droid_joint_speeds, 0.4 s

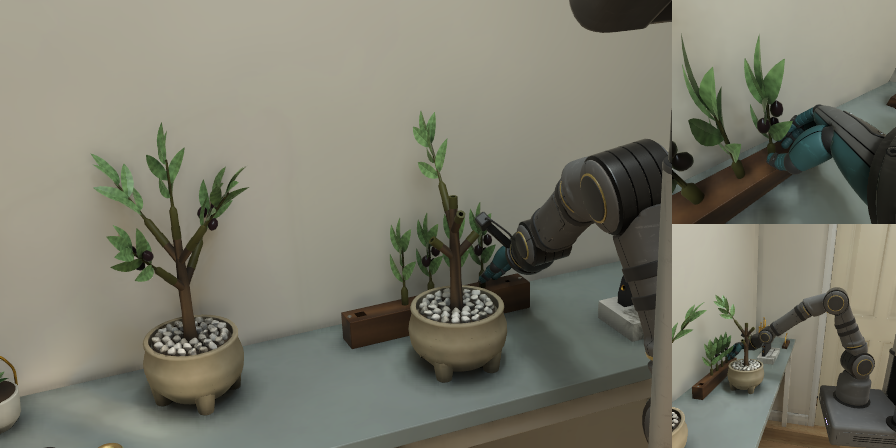R joints -14 19 -28 111 2 -4 67, 603 -91 70, 61 34 -72, 49 -87 1, 18, tips 13 24 104, 18 56 105, 4 55 105. Torso joints 383. Base. Camera -599 711 728, 85 -38 -36, -43 -90 -7

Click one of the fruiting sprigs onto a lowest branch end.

[0.00, 0.05, 0.01, -0.03, 0.02, -0.02, 0.01, 0.77, 0.000, 0.003, 0.000, 0.000, 0.000, 0.000, 0.000, -0.003, 0.000, 0.000, 0.000, 0.000, 0.000]
